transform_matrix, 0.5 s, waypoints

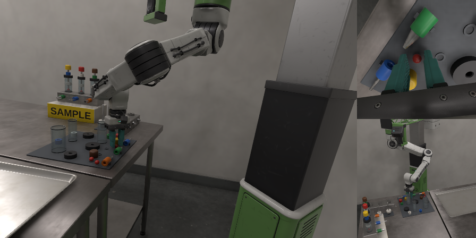R 485 296 29, -1 -1 -100, -17 99 0, 27. Base. Camera -314 545 373, 79 -56 -24, -55 -83 12
matrix: -0.986 -0.169 -0.005 0.485 -0.169 0.986 -0.005 0.296 0.006 -0.004 -1.000 0.029; gripper: 0.027
base: 0.000 0.000 0.000

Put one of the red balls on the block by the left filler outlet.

matrix: -0.986 -0.169 -0.004 0.484 -0.169 0.986 -0.003 0.297 0.005 -0.002 -1.000 0.022; gripper: 0.009
